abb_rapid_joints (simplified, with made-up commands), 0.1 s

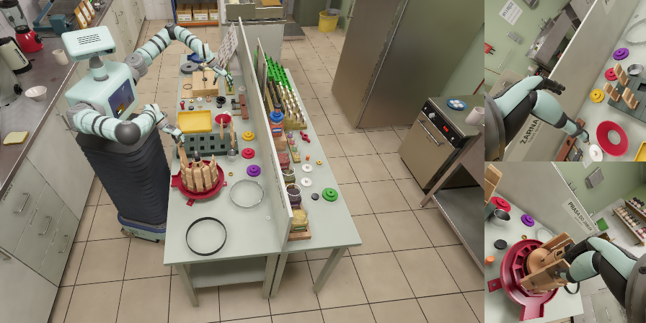R joints 99 43 -95 133 90 -120 162, 397 -84 252, 16 -13 -98, 97 -14 17, 6, tips 13 31 104, 18 49 105, 4 49 105. L joints 88 93 -81 113 97 -66 64, 492 345 343, 0 0 -100, -100 0 0, 81, tips 13 10 103, 18 -89 104, 3 -90 105. Torso joints 323. Base. Camera 937 -976 1221, -16 65 -74, 97 24 0
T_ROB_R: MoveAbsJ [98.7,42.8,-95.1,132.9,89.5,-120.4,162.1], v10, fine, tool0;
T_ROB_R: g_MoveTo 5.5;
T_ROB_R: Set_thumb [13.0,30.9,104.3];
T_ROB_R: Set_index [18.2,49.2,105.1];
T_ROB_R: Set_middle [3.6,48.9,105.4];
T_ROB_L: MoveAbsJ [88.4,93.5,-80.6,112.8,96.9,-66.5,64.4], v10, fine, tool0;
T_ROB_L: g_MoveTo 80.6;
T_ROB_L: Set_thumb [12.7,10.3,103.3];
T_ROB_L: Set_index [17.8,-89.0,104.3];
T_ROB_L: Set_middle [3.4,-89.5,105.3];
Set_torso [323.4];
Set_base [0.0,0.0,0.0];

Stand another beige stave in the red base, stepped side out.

T_ROB_R: MoveAbsJ [97.9,43.0,-96.3,132.8,88.6,-120.8,162.7], v80, fine, tool0;
T_ROB_R: g_MoveTo 0.0;
T_ROB_R: Set_thumb [13.8,44.1,100.1];
T_ROB_R: Set_index [17.5,41.2,102.1];
T_ROB_R: Set_middle [3.8,44.7,103.9];
Set_base [-0.1,0.1,0.0];
